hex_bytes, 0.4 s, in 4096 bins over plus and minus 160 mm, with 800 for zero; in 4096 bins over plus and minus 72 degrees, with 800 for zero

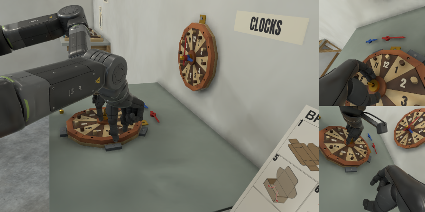R -84 331 595, -1 100 0, 31 0 95, 23, tips 15 20 125, 15 73 125, 7 43 74, -10 40 66, -21 39 60. L -174 400 836, 0 100 0, -31 0 -95, 34, tips 15 -22 124, 23 -71 126, 6 -71 125, -10 -40 66, -22 -39 59. Base. Camera 455, 2 39 92, 100 -5 0

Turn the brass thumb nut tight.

800800800800800800C348008008008008008008008008008008008008008008007F57F97F6800800800A5D7FE7EE7FF800800800800800800800800800800800800800800800
